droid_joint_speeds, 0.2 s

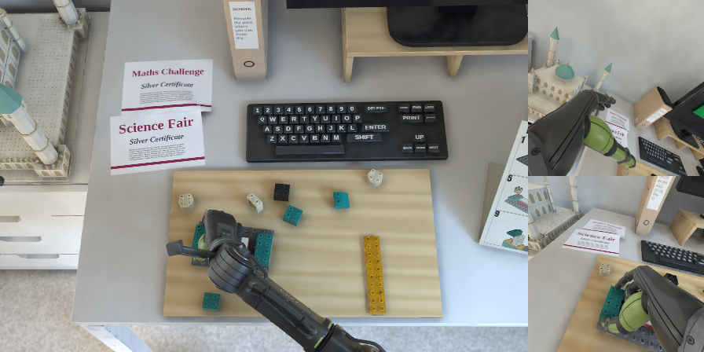R joints 24 17 -53 101 5 -65 75, 468 18 49, 5 42 -90, 99 -14 -1, 40, tips 15 9 125, 15 82 126, 7 45 63, -10 43 56, -22 41 51. L joints 11 53 19 115 76 -61 68, 498 328 391, 40 -83 -38, -89 -45 6, 96, tips 15 12 123, 21 -106 124, 4 -106 125, -13 -107 122, -28 -104 102. Torso joints 428. Base. Camera 5 -183 1395, 41 5 -91, 2 -100 -5

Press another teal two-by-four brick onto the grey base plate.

[-0.01, -0.01, 0.00, -0.06, -0.02, 0.06, 0.00, 0.75, 0.000, 0.000, 0.000, 0.000, 0.000, 0.000, 0.000, 0.000, 0.000, 0.000, 0.000, 0.000, 0.000, 0.000, 0.000, 0.00, 0.00, 0.00, 0.00, 0.00, 0.00, 0.00, 0.00, 0.000, 0.000, 0.000, 0.000, 0.000, 0.000, 0.000, 0.000, 0.000, 0.000, 0.000, 0.000, 0.000, 0.000, 0.000, 0.000, 0.000, 0.000, 0.00]
